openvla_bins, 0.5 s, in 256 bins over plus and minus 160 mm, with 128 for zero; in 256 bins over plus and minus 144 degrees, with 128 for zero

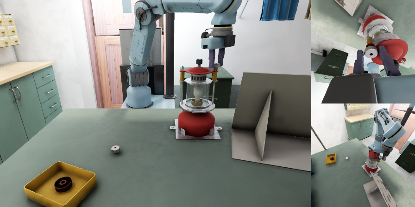R 223 -143 703, 3 93 38, -81 24 -53, 34. Base. Camera 405, -3 -92 -39

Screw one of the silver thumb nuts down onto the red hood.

117 127 133 127 81 109 122 128 128 128
